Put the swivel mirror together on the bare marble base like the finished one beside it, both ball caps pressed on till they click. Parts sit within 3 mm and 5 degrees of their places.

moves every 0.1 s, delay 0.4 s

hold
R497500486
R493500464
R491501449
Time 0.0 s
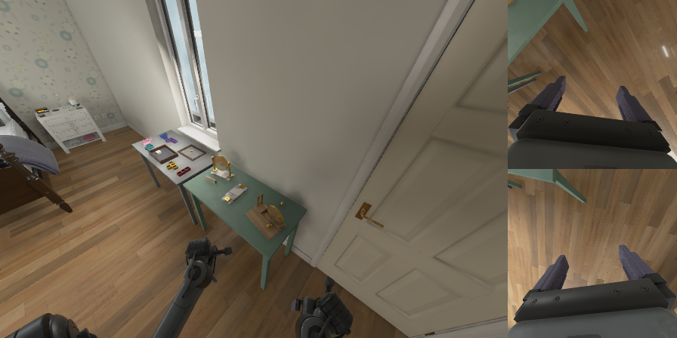C539 R547696287492598517594513469094e528654197 L457703326509599509502509400094e428658237 E541540

R490501447
R492500462
R496500483
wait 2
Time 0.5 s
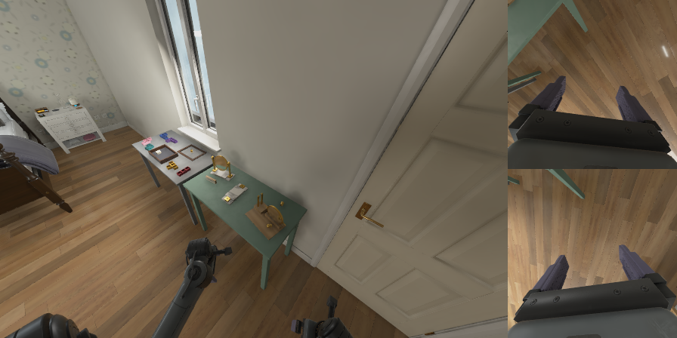C539 R544696270492598517594513469094e531657183 L457703326510599509502509400094e428658237 E541540

hold
hold
hold
L500500501
L503499504502501501500
L507498509504504501500
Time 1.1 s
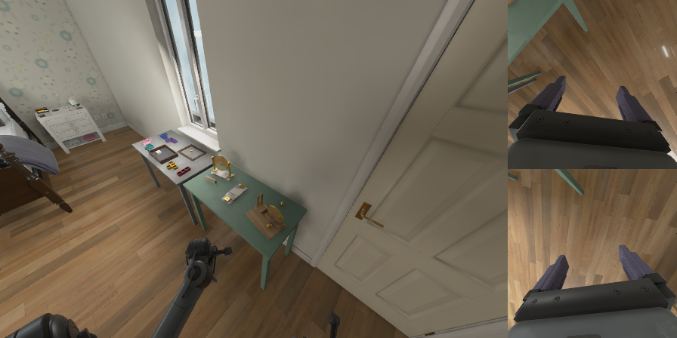C539 R543696263492598517594513469094e533658173 L457703326509599509502509400094e428658237 E541540

L510496514506506502500
L515495520509508503500
R500500500 L519493524511510504500
L524491527513512504500
L528490530515514505500
L532489530517517506500
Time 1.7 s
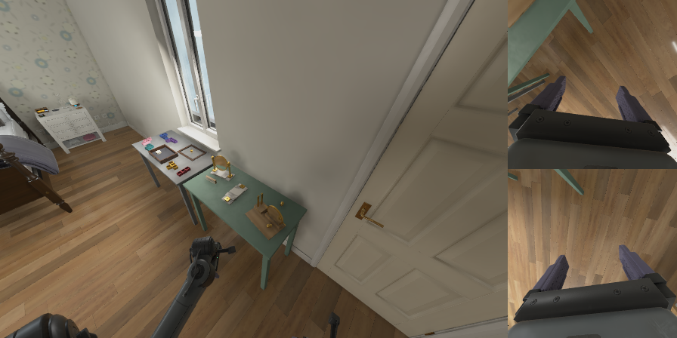C539 R543696263492598517594513469094e533658173 L459702330508599514497515401094e427658239 E541540

L534488529519519507500e486497529
L537488526521520507500
L538489522522522507500
L537491518522523508500e482490533
L536495513521524509500e479486537
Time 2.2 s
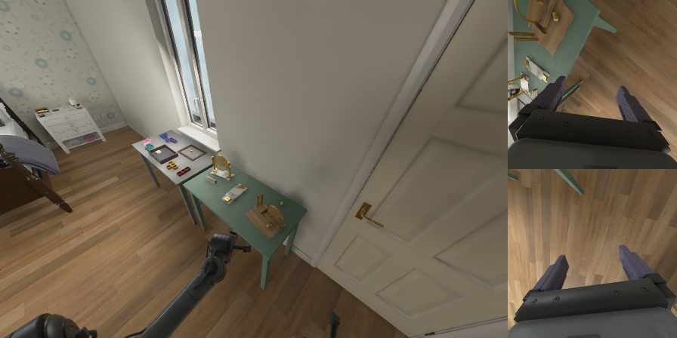C539 R543696263492598517594513469094e533658173 L475696347506591541466541415094e420658252 E541540

L531500508521526510500e478484537
L525506502520527510500e478481534
L517512498519527510500e477478533
L507517495518527511500e476474533
L495522493516527512500e476471532
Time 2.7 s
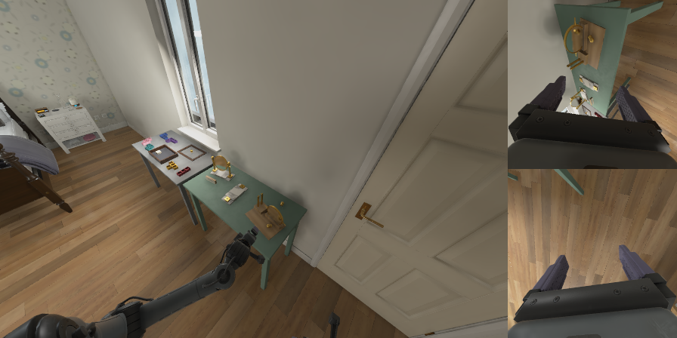C539 R543696263492598517594513469094e532658173 L495692357518569570430559460094e411653271 E541540

L484526492514527513500e476469529
L473529491511526513500e476468526
L462530492509524513500e477466524
L452528493507522513500e479465521
L444526494505520513500e480466517
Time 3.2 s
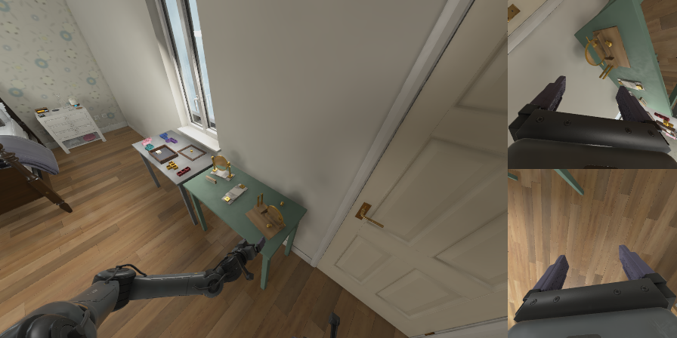C539 R543696263492598517594513469094e532658173 L499701355543550575413545521094e399640290 E541540

L440523495503518513500e481467513
L437518496502516513500e483468511
L437514496500514512500e485470508
L440510496499511511500e487473506
L444506496499509509500e489476504
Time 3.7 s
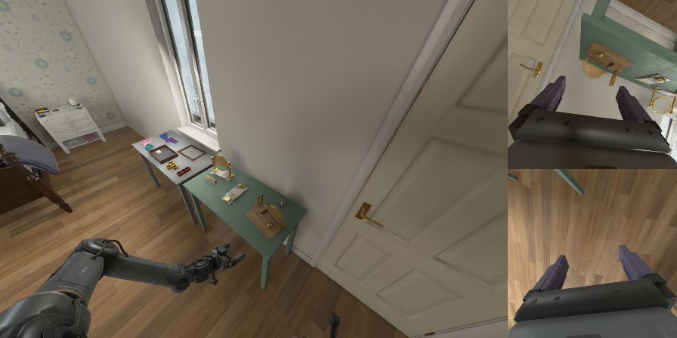C539 R543696263492598517594513469094e533658173 L477715352559552561422520559094e387622302 E541540

L451503496499508508500e490480502
L459502497499506507500e492483501
L469501497499504505500e494489500
L479500498499502503500e496492500
L488500499499501502500e498494501
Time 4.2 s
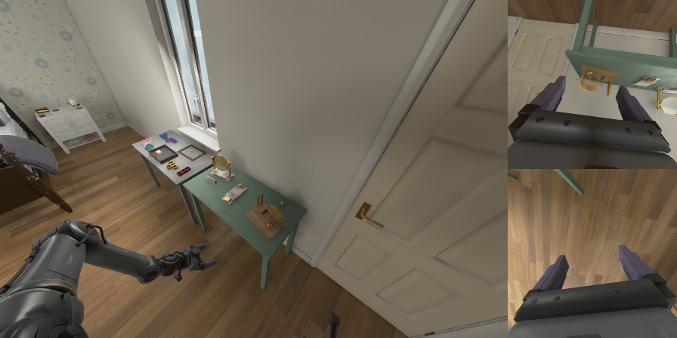C539 R543696263492598517594513469094e532658173 L441722349560566546438503578094e379606306 E541540

hold
hold
hold
hold
B503502499
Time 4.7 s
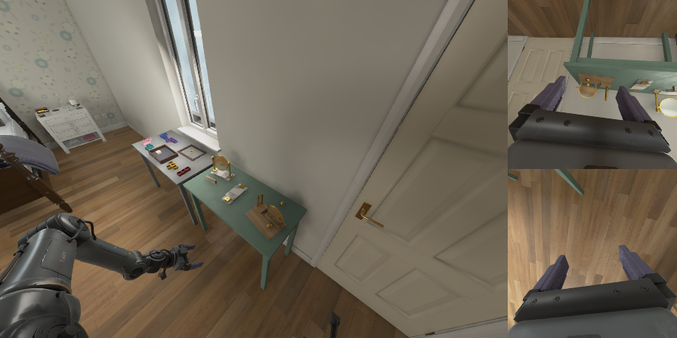C539 R543696263492598517594513469094e533658173 L428722348558571541442500582094e376599307 E541540

B510505498
B519510496
B527515493
B535520491
B542523490
B548526488
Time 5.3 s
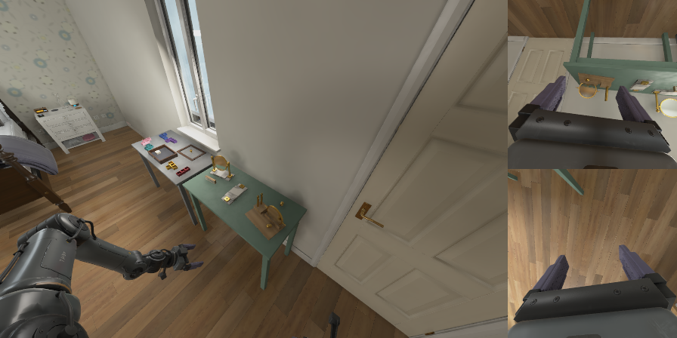C539 R543696263492598517594513469094e533658173 L428722348557571541442500581094e376599307 E541540

B553528487
B556530486
B558531486
B558532486
B557531486
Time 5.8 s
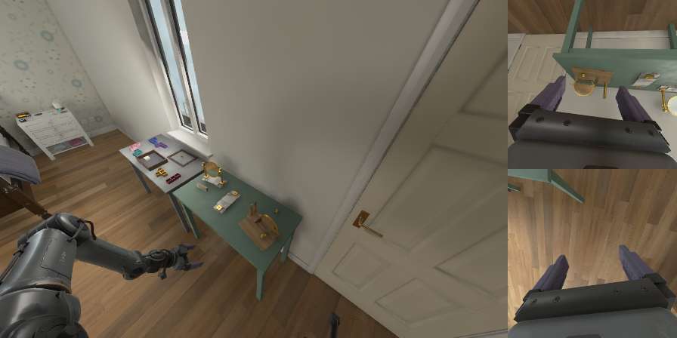C539 R543696263492598517594513469094e533658173 L428722348557571541442500581094e376599307 E541540

B555530486
B552528487
B547525489
B541522490
B534519492
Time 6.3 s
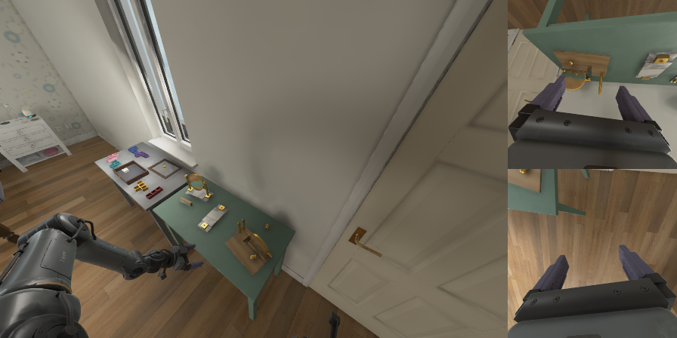C539 R543696263492598517594513469094e533658173 L428722348557571541442500581094e376599307 E541540

B527515494
B519510495
B509505497
hold
hold
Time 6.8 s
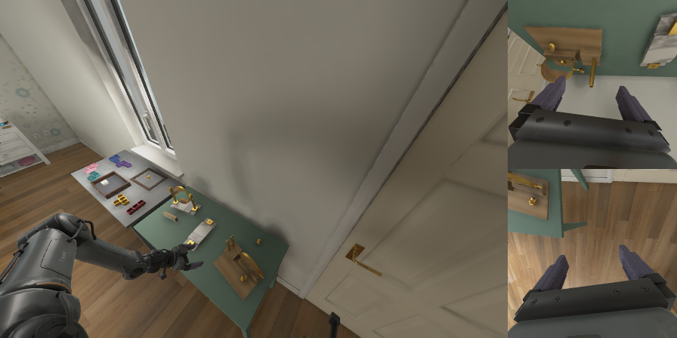C539 R543696263492598517594513469094e533658175 L428722348558571541442500581094e377599309 E541540

hold
hold
hold
hold
hold
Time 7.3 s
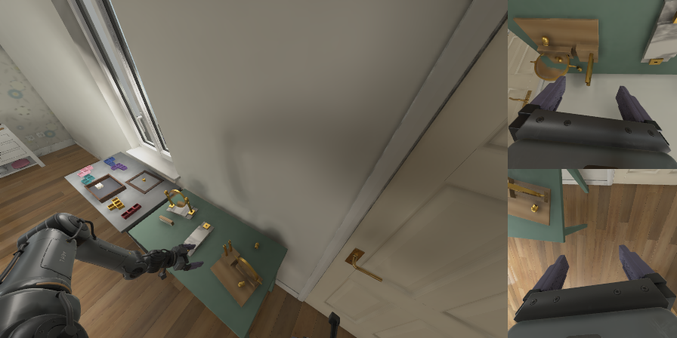C539 R543696263492598517594513469094e533658173 L428722348557571541442500582094e376599307 E541540

R500502500
R500504500e500504500 L500499500e499500500
R500505500e502506500 Le498500500
R500506500e502507500 Le497500500
R500508500e500508500 Le497500500
R500510500e500510500 Le497500500
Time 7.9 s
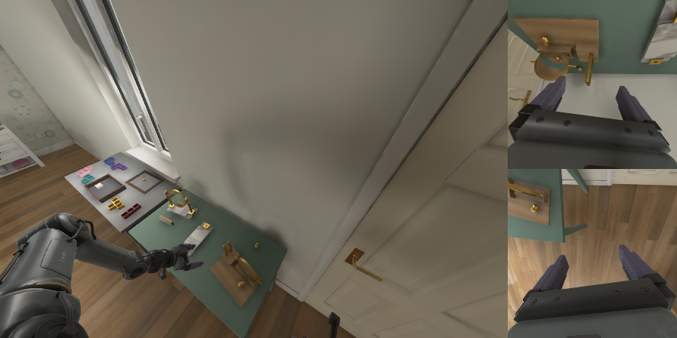C539 R543696263492598517594513469094e532658173 L428722348558571541442500581094e376599307 E541540

R500511500e500512500 Le496500500
R500512500e501513500 Le496500500
R500514500e501515500 Le496500500
R500516500e500516500 Le495500499
R500517500e500517500 Le495501499
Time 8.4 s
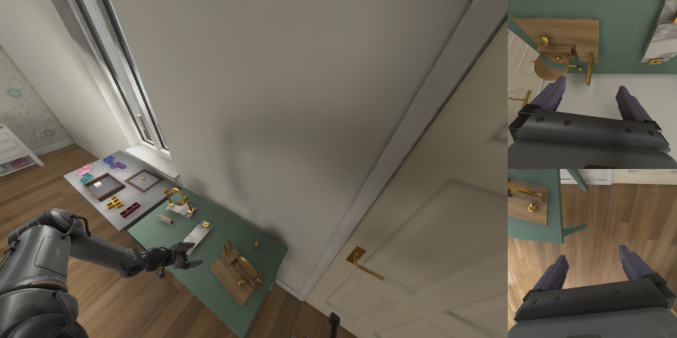C539 R543696263492598517594513469094e533658173 L428718348557571541442500581094e374595307 E541540

R500517500e501518500 Le495501499
R500519500e501519500 Le495501498
R500519500e500520500 Le495501497
R500520500e499520500 L500499500e495501497
R500521500e499520500 Le495501497
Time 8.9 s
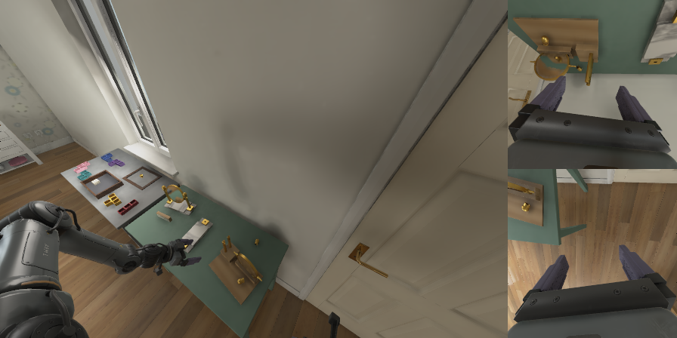C539 R543696263492598517594513469094e533657173 L428708348557571541442500581094e372586307 E541540

R500522500e498520500 Le496501496
R500522500e498520500 Le496502496
R500522500e498520500 Le497502496
R500523500e497520500 Le497502495
R500521500e498520500 Le497502495
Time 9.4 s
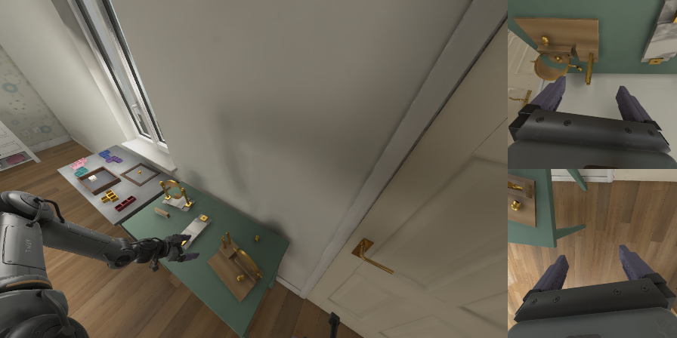C539 R543696263492598517594513469094e532657173 L428697348557571541442500581094e369576305 E541540

R500520500e500520500 Le497502494
R500520500e501520500 Le497502494
R500519500e501520500 Le498502494
R500519500e501520500 Le498502493
R500520500e500520500 Le498503493
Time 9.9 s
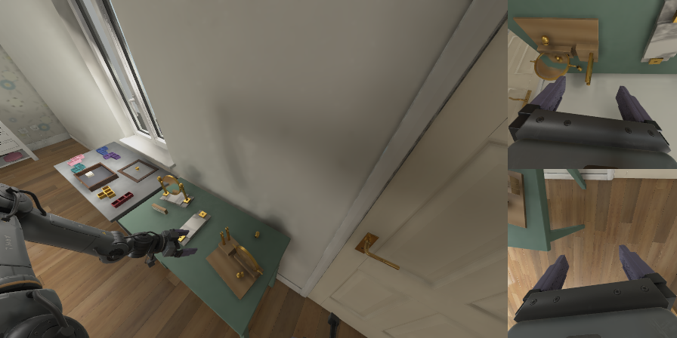C539 R543698263492598517594513469094e531657173 L428686348557571541442500581094e367566303 E541540

R500520500e500520500 Le499503493
R500519500e501520500 Le499503492
R500518500e502520500 L500501500e500503492
R500517500e503520500 Le500503492
R500516500e505520500 Le500503491
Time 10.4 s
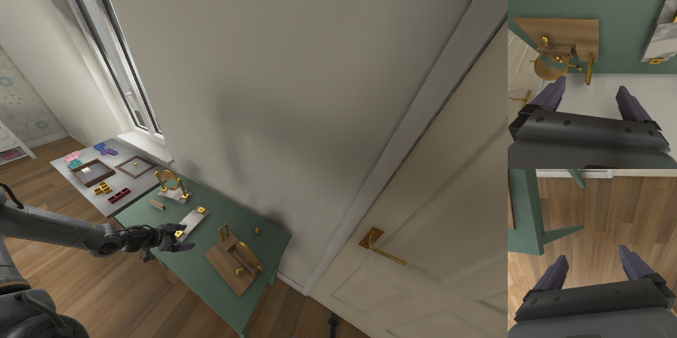C539 R543698263492598517594513469094e531657173 L428675348557571541442500581094e366556299 E541540

R500514500e504518500 Le500503492
R501513500e501514500 Le501502493
R500512500e499512500 Le501502495
R500511500e499510500 Le501502495
R500509500e500509500 Le500502496
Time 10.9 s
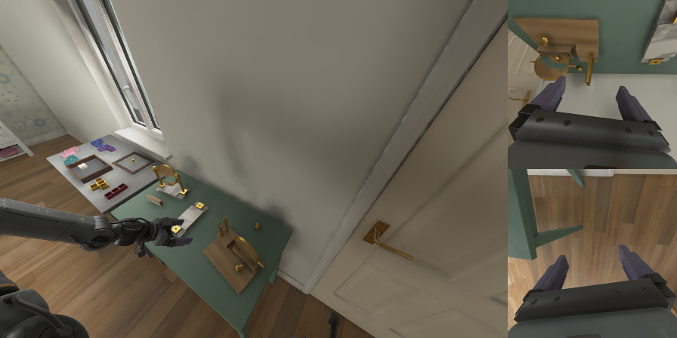C539 R543696263492598517594513469094e532657173 L428664348557571541442500581094e366546294 E541540

R500507500e500507500
R500506500e500505500 L500501500
R500504500e499504500 L500501500
R500502500e499502500
hold
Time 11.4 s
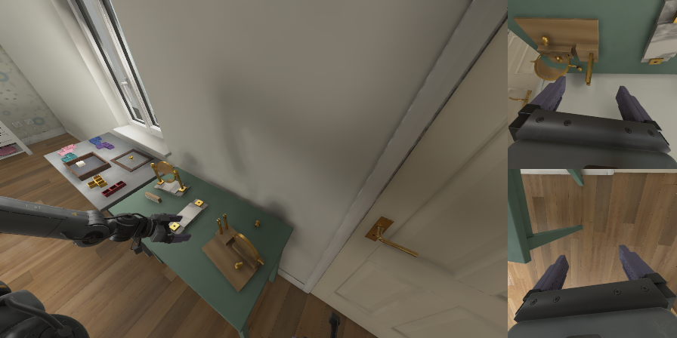C539 R543696263492598517594513469094e533658173 L428658348557571541442500581094e366541291 E541540

hold
E508504
E532513
E564527
E592538
E604543
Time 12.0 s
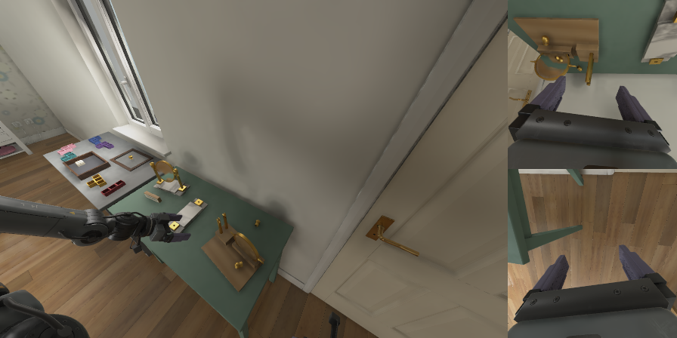C539 R543696263492598517594513469094e533658173 L428656348558571541442500581094e366540290 E541540

E596540
E568529
hold
hold
hold
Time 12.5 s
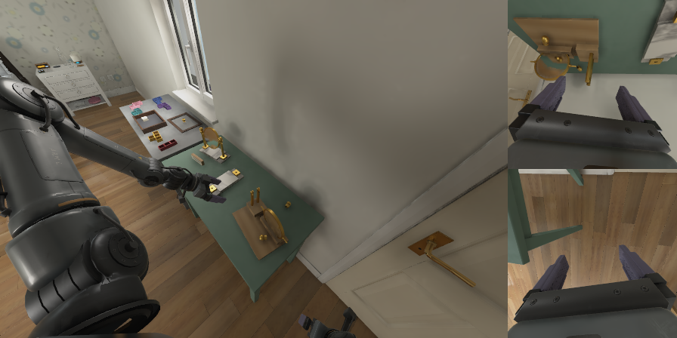C547 R551693248498598519578513439094e511656167 L471654367568571519473500596094e394538333 E561548

hold
hold
hold
L502502500500500500487
L513514500
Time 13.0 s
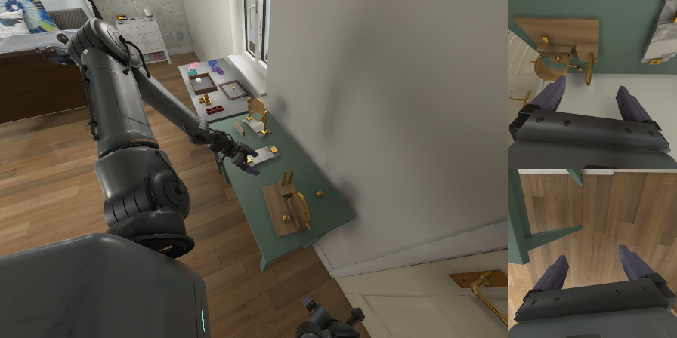C553 R553692237502598519562513422094e496654168 L504652371571571503496500600094e421536357 E574554

L525526499500500500475
L531532498
L532532499500500500462
L531532499
L531532499500500500474
L531532499
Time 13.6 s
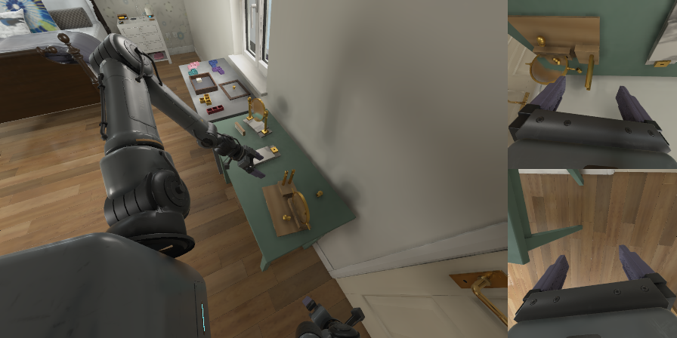C553 R553692237502598519562513422094e495654168 L511660371571571503496500600092e423543361 E574554

L528529499
L516517499
L505505500
hold
hold
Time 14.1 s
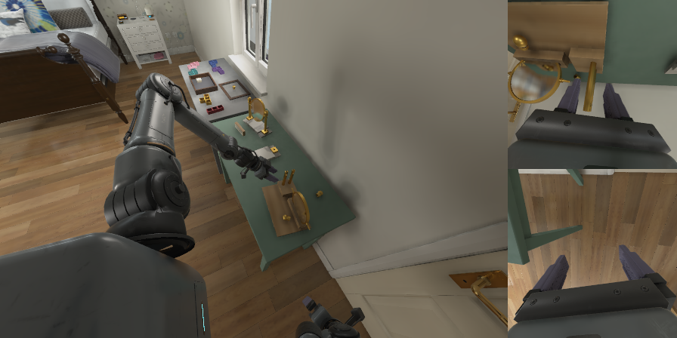C553 R553692237503598519562513422094e496654168 L529678370571571502497500600044e432567368 E574554

hold
hold
L510510500
L519520501
L521520500
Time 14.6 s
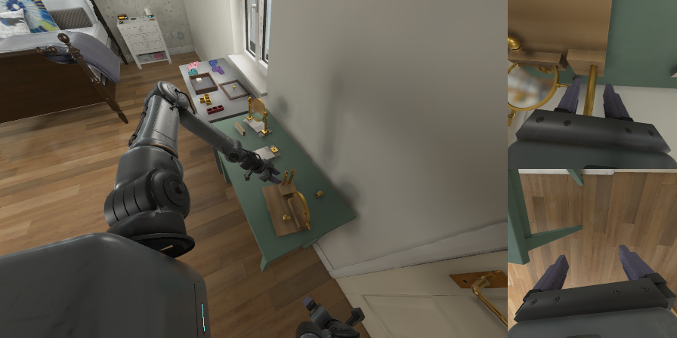C553 R553692237502598519562513422094e495654168 L531681370571571502497500600044e434573368 E574554

L517516500
L513513501
L511512501
L507507500
L502502500
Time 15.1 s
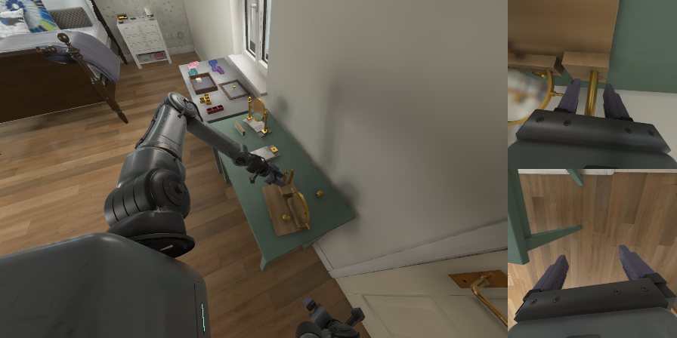C553 R553692237503598519562513422094e495654168 L539688370571571502497501600044e438581368 E574554

hold
L500500501500500500460
L500500500500501500460
L500500499500501500460
hold
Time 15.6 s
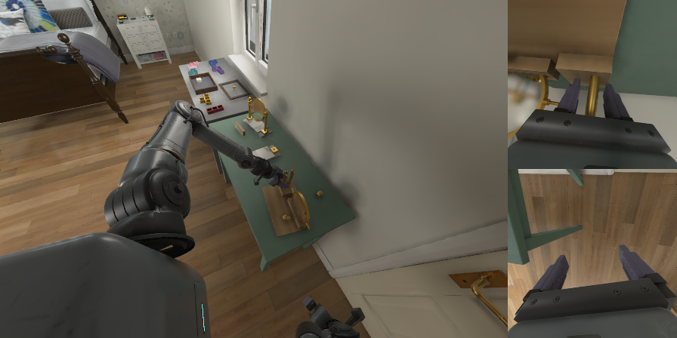C553 R553692237502598519562513422094e496654168 L543692371571571502497500600044e441588368 E574554

hold
L500500500500500500467
hold
hold
hold
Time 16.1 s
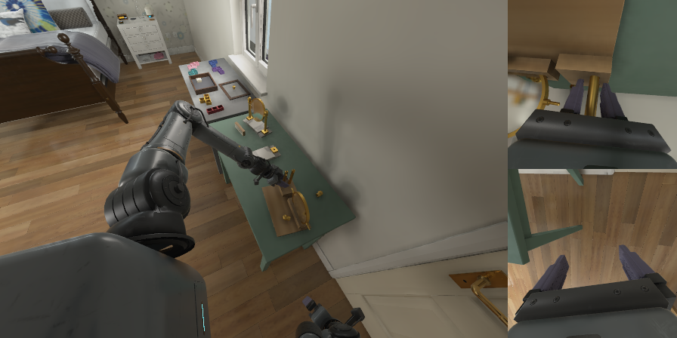C553 R553692237502598519562513422094e495654168 L542692371571571502497500600026e441587368 E574554

hold
L500481501500499500500
L500465505500497501500
L498470518498489505500
L497486528496481507500
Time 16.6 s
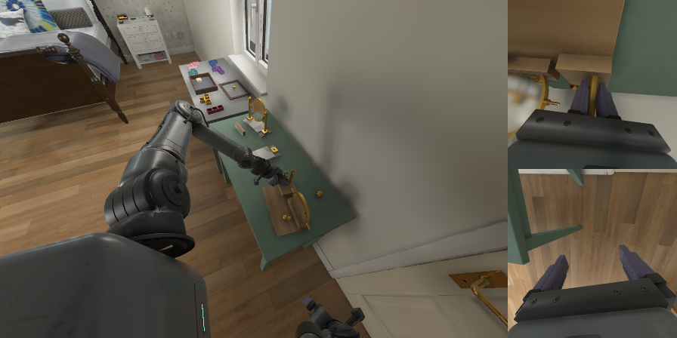C553 R553692237502598519562513422094e495654168 L542692371571571502497500600020e441587368 E574554

L496497531495478508500
L495501532496477508500
L495501534497476507500
L495500533498476506500
L495501533499476505500
